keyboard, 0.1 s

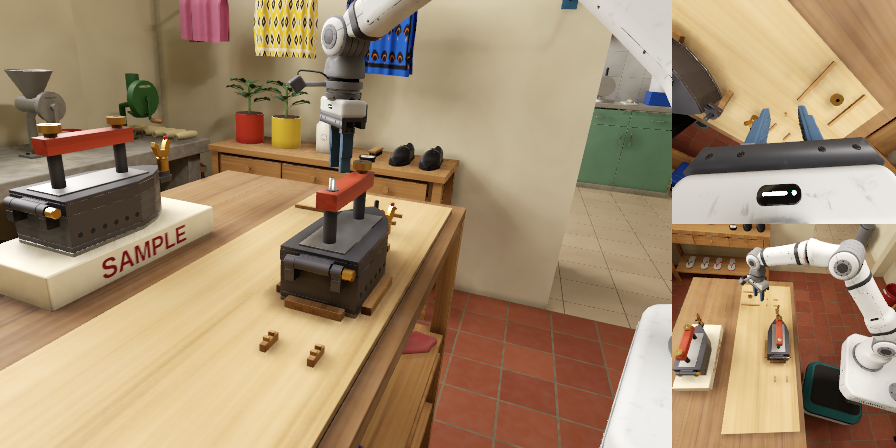R 16 188 855, 0 100 -1, -38 1 93, 40. Camera 1139, 2 34 94, 100 -5 0

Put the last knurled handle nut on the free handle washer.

> a3 f11 w21 q4
